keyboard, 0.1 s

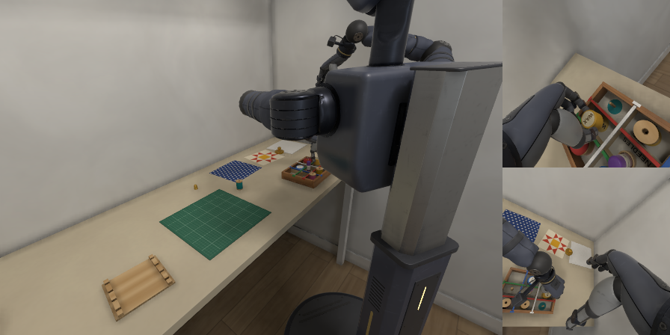R 314 141 1061, 0 100 0, -50 0 87, 96, tips 15 -12 123, 21 106 124, 4 106 125, -13 107 122, -28 104 102. L 300 480 1099, 0 100 1, -87 0 -48, 17, tips 15 -24 124, 16 -67 125, 7 -45 63, -10 -43 55, -22 -42 51. Base. Camera 542, -3 42 91, 100 6 0

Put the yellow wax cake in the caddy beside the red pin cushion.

L> f2 x15
